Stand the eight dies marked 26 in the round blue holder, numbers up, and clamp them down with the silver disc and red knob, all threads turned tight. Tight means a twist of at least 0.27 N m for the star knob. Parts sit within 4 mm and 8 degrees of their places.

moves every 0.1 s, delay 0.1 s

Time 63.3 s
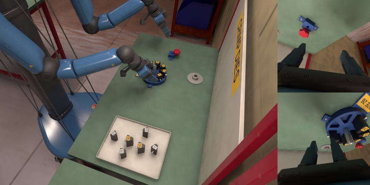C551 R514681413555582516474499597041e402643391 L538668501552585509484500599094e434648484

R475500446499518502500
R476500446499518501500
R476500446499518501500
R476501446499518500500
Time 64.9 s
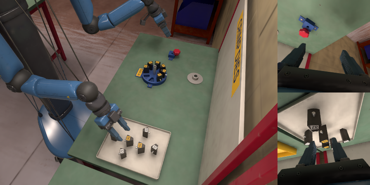C551 R483684342553579468552500585043e376649384 L538668501552585509484500599094e434648484

hold
R501505499
R503511498
R505515497500499500500
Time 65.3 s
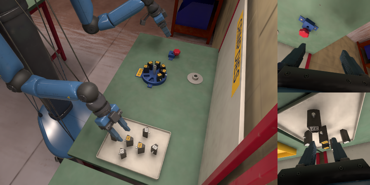C551 R484686341553579468552500585043e377649384 L538668501552585509484500599094e434648484

R505515497
R504513497
R503509498499500500460
R501504499499500500460
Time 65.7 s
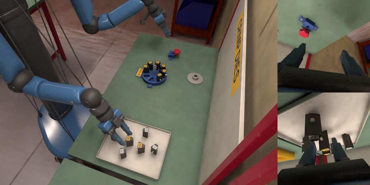C551 R485692340553579468552500586043e378648383 L538668501552585509484500599094e434648484

R500501500500500500460
hold
R500500500500500500460
hold
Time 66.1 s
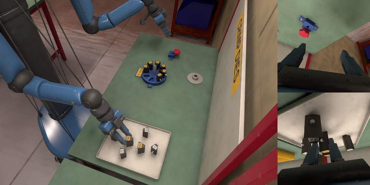C551 R486692340553579468552500586029e378648383 L538668501552585509484500599094e434648484

R500498500
R500490501
R502480505500499500500
R506478518500492503500
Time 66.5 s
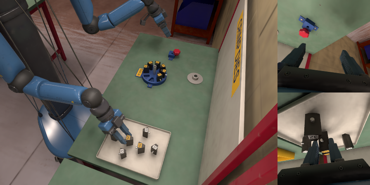C551 R486688341552579469551500586029e379648383 L538668501552585509484500599094e434648484

R511481534501485506500
R516486548501479507500
R520491557502474507500
R521495562502472506500
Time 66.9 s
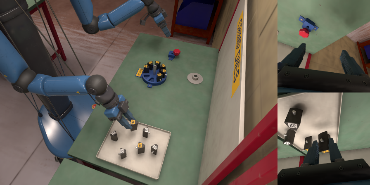C551 R492683360551585486523503597029e385648383 L538668501552585509483500599094e434648484

R520496563502471504500
R520497562503471502500
R520498562503471500500
R520498563503471499500
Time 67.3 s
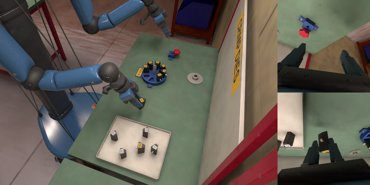C551 R501682388548587510480500598029e394646385 L538668501552585509483500599094e434648484

R520498562503471497500
R520498562504471495500
R519499560504472494500
R517500552504476493500
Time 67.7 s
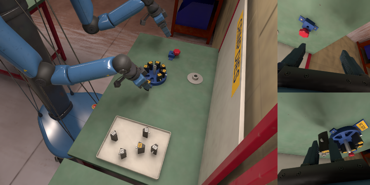C551 R509682414543584534440498580029e405642389 L538668501552585509483500599094e434648484

R514502542504481493500
R508506527503488495500
R504508514502495497500
R501506506
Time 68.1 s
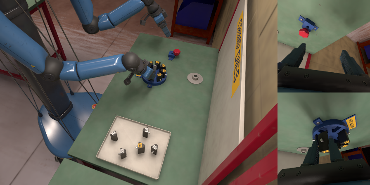C551 R513685427541579545426500567029e410639391 L538668501552585509484500599094e434648484

hold
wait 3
R500499499
R501501499
R501503499500499499500
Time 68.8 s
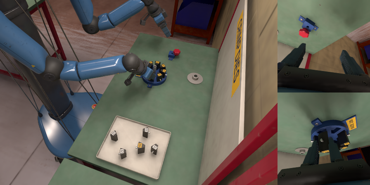C551 R514686428541579546426500567029e410639391 L538668501552585509484500599094e434648484

R500504499
R499504500500500500500
R499505500
R500504500
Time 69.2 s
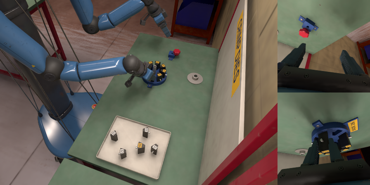C551 R514689428541579546425500567029e410639391 L538668501552585509484500599094e434648484

R500504500
R500503500
R500503500500500500511
R500502500
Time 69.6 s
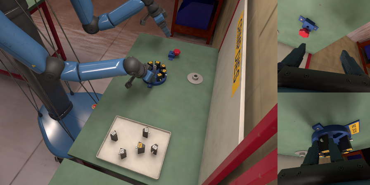C551 R514691428541579546425500567029e411639391 L538668501552585509484500599094e434648484

hold
hold
hold
R499500500
